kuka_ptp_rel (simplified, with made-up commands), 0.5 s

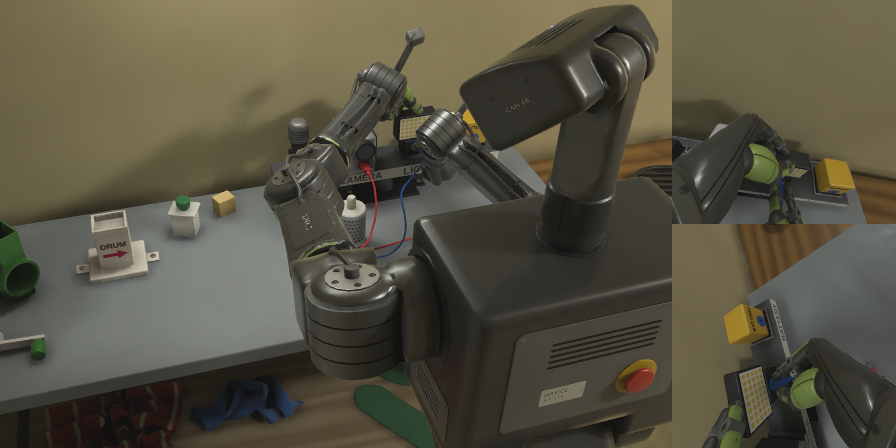R joints 46 3 -33 77 -7 -88 173, 677 -120 108, 92 18 -36, -16 -66 -74, 0, tips 8 34 124, 24 49 125, 7 45 63, -10 43 56, -22 42 51. L joints 76 -1 -66 47 45 -47 90, 711 -107 182, 19 -72 -67, -93 -35 10, 0, tips 15 -36 124, 16 -58 126, 6 -44 74, -10 -40 66, -22 -39 60. Torso joints 392. Base. Camera -517 400 926, 76 -22 -61, -28 -96 0

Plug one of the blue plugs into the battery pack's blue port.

R: PTP_REL {A1 0.36, A2 -0.49, A3 -0.08, A4 -0.25, A5 -0.20, A6 -0.32, A7 0.08}
R: SET_thumb({thumb_x 1.6, thumb_y 15.0, thumb_z -8.2})
R: SET_index({index_x 2.4, index_y -14.6, index_z -10.5})
R: SET_middle({middle_x 0.0, middle_y 0.1, middle_z 1.1})
R: SET_little({little_x -0.5, little_y -0.1, little_z 0.9})
L: PTP_REL {A1 0.00, A2 0.03, A3 -0.01, A4 0.09, A5 -0.03, A6 -0.04, A7 0.06}
L: GRIP(4.9)
